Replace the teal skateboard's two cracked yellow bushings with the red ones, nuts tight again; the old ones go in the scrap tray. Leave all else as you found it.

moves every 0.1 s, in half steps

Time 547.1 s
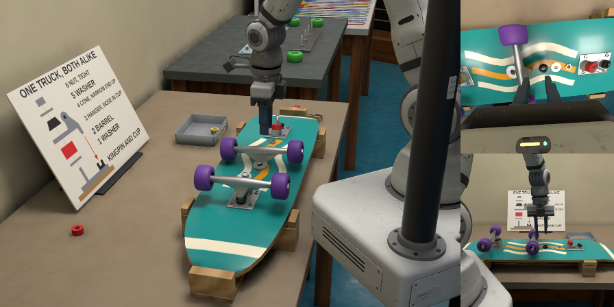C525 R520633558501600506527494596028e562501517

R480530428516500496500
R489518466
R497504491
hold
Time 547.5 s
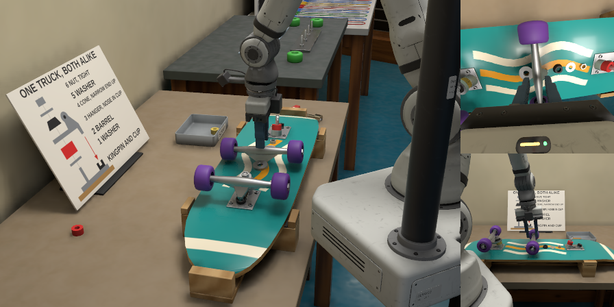C525 R518636551503599511527489596028e558501513

hold
R500518503500500494500
R500534506499500490500
R500532506
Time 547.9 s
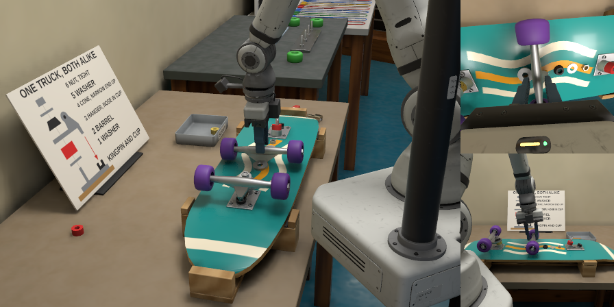C525 R518641552507599510527488596028e555503515

R500514503500500497500
R503502500
hold
hold
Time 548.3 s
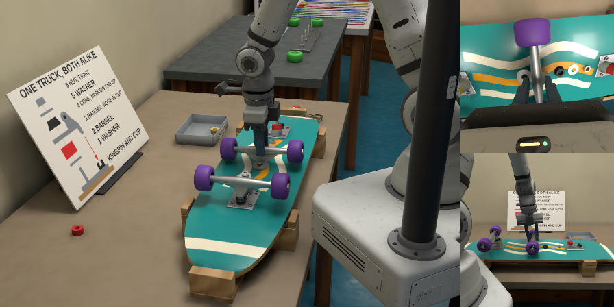C525 R518641552507599511527488596028e553504516

R500500500500500500472
hold
hold
hold
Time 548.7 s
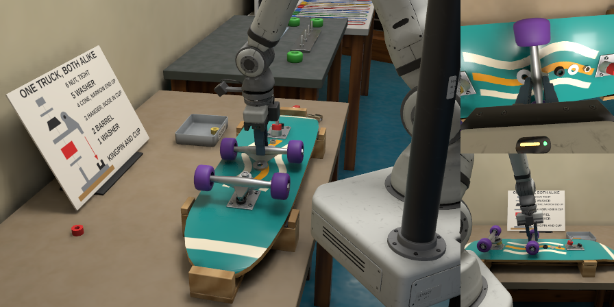C525 R518641552507599511527488596020e553504516

hold
hold
R504458516496500501500
R509418538491500506500
R517408572484500510500
